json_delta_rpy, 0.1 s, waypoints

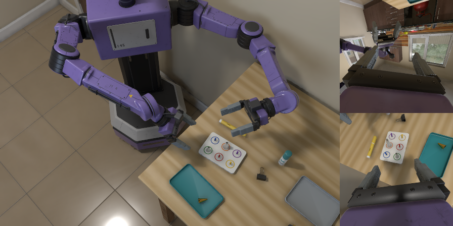R 606 145 915, 28 65 -71, 92 -40 0, 94. L 621 284 996, 11 -98 -17, 96 7 26, 94. Camera 1095 25 1963, -49 6 -87, 17 98 -3

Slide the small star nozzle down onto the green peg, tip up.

{"done": true}
